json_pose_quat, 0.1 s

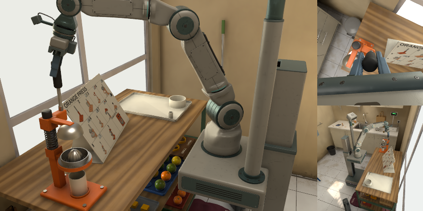R 565 323 436, 30 17 -94, 48 -88 0, 27. Base. Camera -108 1010 702, 37 -84 -40, -92 -40 -1
{"arm": {"position": [0.565, 0.323, 0.436], "rotation": [0.045, -0.954, -0.244, -0.170], "gripper": 0.027}, "base": [0.000, 0.000, 0.000]}

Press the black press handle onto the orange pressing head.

{"arm": {"position": [0.565, 0.324, 0.439], "rotation": [0.042, -0.955, -0.240, -0.167], "gripper": 0.014}}
